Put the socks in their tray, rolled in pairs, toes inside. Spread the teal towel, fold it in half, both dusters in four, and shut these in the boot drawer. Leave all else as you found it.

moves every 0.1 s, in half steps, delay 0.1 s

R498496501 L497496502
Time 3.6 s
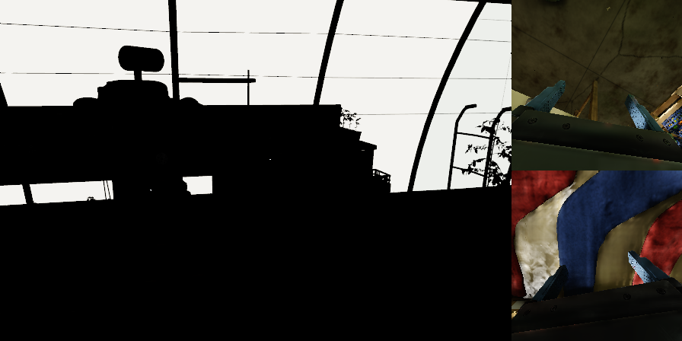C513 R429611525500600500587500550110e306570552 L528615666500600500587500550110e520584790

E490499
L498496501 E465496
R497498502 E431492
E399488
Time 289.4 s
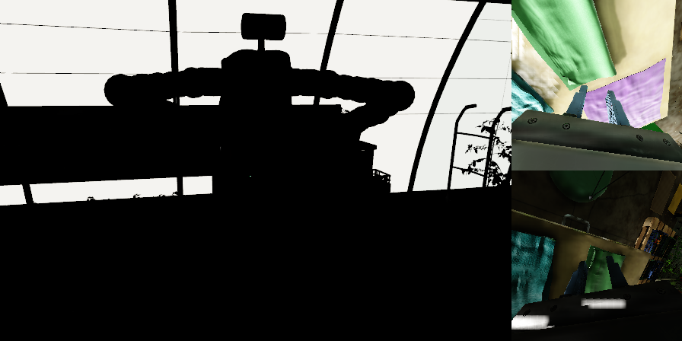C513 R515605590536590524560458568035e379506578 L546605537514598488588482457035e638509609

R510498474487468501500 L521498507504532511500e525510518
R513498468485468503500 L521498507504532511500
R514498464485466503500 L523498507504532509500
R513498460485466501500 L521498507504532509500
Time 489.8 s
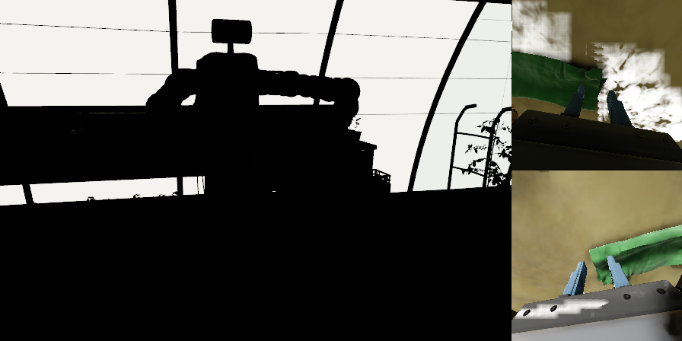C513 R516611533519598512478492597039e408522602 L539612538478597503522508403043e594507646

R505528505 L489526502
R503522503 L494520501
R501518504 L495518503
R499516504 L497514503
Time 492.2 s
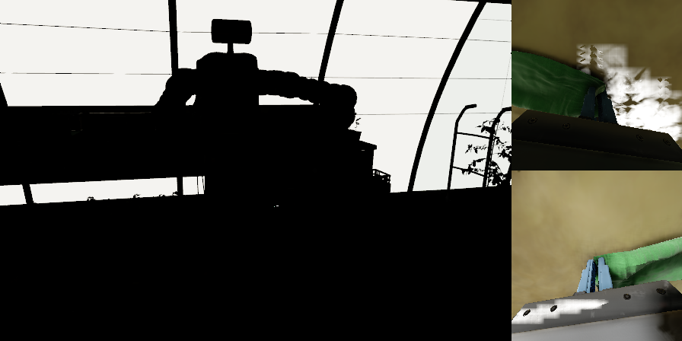C513 R517622536518597515478489597007e411528603 L537622541477597506521511403008e592513646

L498500508
R499500504
hold
hold
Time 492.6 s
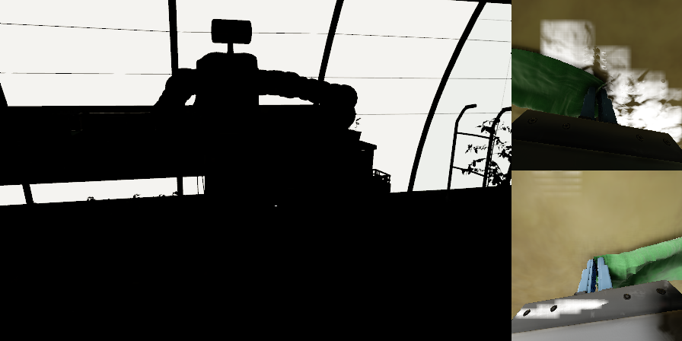C513 R517622537518597515478489597006e410528603 L537622542477597506522511403008e592512646

R499490506498500500500 L499490504
R498482508496500499500 L497482505498500500500
R498476508496500499495 L496476507496500499500
R497474505496502499500 L496474507495500497495
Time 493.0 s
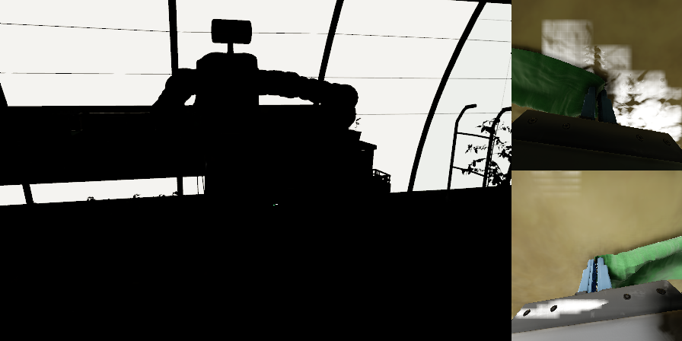C513 R517620538518597514478490597005e408526602 L536620543477597505522510403006e594511647

R497474505496502499500 L499472506
R496476507496500499500 L499476506496500499500
Re520502501 L499486506
R498492502
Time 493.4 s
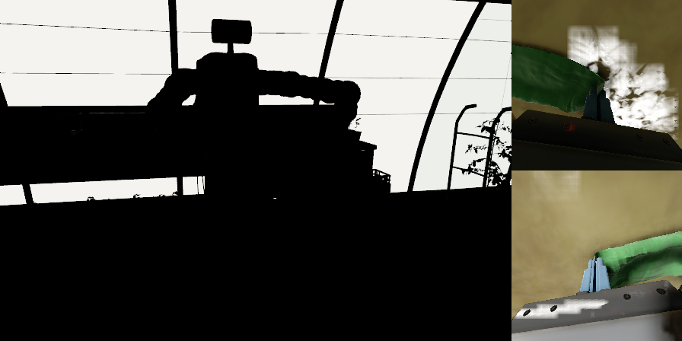C513 R517616539518598511478493597002e406524602 L536616543478598503522507403003e596508648

hold
hold
L498496502
hold
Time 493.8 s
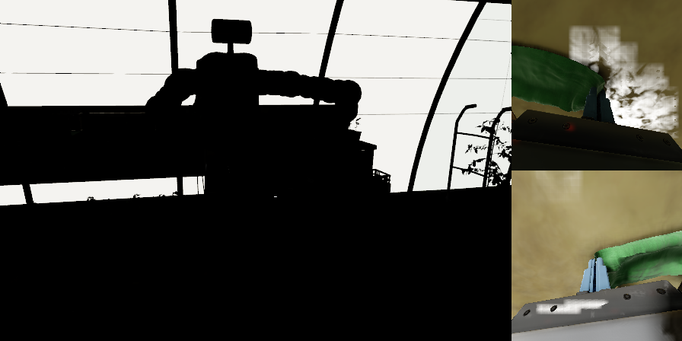C513 R517616539518598511478493597002e405523602 L536616544478598502522507403003e597507648

hold
hold
hold
R498484510496500499500 L498484508498500500500e487502493
R496470516494500499500 L496470516494500499500
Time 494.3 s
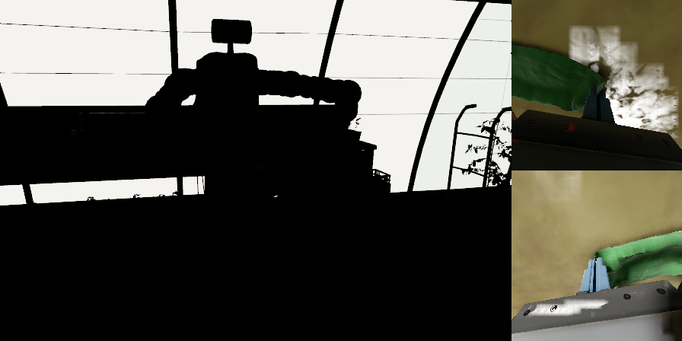C513 R517615539518598510478494597002e404523602 L536615544478598502522507403003e597506649

R494464519494500499500 L495462521492500498500
R493468523494500499500 L495466523494500499500
R495470523494500499500 L495470523494500499500
R495474523494500499500 L493474523494500499500
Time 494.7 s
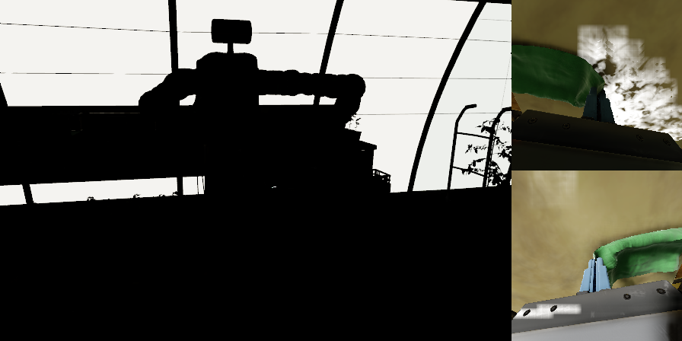C513 R516609544519598506478499598002e398518601 L535608548479598497522502402003e603500652

R494478527493500496500 L494478525492500498500
R493478529489500495500e482488500 L494478527488500497500
R491478531486500497500 L493478531487500495500
R492478535484500496500 L492478533485500494500
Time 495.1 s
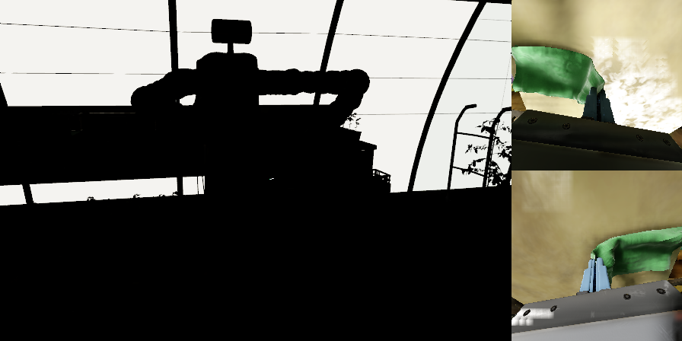C513 R515604549522598498478507597002e391513601 L534605554481598489522494403003e608494656

R492482537486500497500 L490480533486500497500e508482508
R492484537486500497500 L492484535486500497500e508482508
R492488537486500497500 L492488535486500497500e508486508
R490492537486500497500 L492492535486500497500
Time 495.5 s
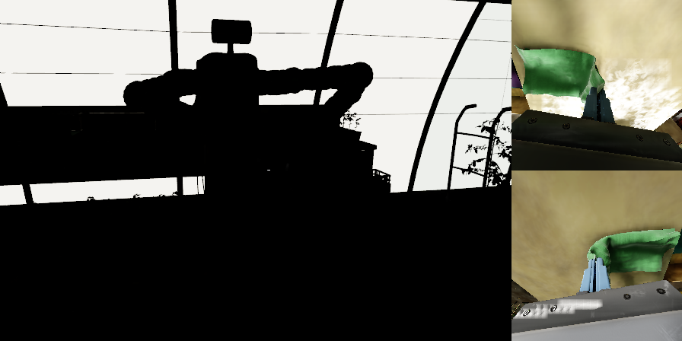C513 R513602557524596488478517596002e385510601 L533602561483596479522483404003e612487660

R491496539484500496500 L492496533484500496500
R491498539482500496500 L492500535482500496500
R491502539482500496500 L492502537482502496500e514518511
R493504541482500496500 L491504539481500494500e523542517
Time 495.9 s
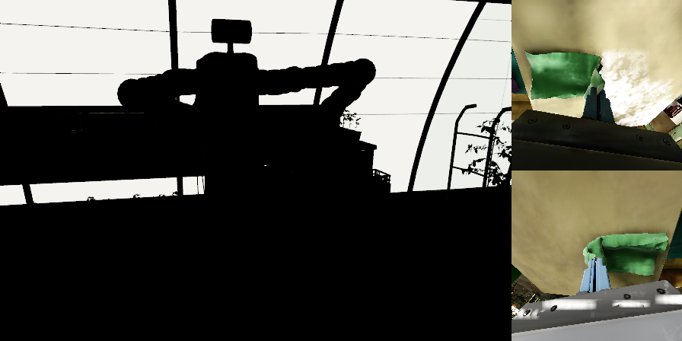C513 R512602564526594478479528594002e380509602 L531602567486594469521472406003e615484663

R491508539481500496500 L493508537481500496500
R491510539481500496500 L492510537481500496500
R491514541481500496500e495520503 L492510537482500496500
R491510539482500496500e495520503 L490510537482500496500
